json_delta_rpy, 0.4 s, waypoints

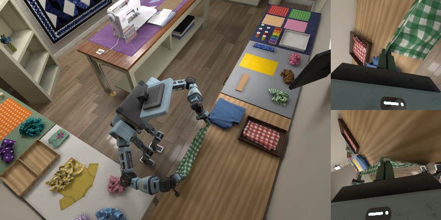R 607 -296 167, 32 63 -71, -31 -64 -71, 2. L 602 213 165, 69 -15 -71, -72 -6 -69, 2. Base. Camera 764 -617 1576, -33 46 -82, 87 49 -8

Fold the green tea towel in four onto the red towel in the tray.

{"right": {"position": {"x": 58.1, "y": -1.0, "z": -0.2}, "rotation": {"roll": 0.4, "pitch": -0.4, "yaw": -5.7}, "grip": 0.01}, "left": {"position": {"x": 58.5, "y": 1.0, "z": -0.3}, "rotation": {"roll": 0.0, "pitch": -0.1, "yaw": 0.0}, "grip": 0.00}}
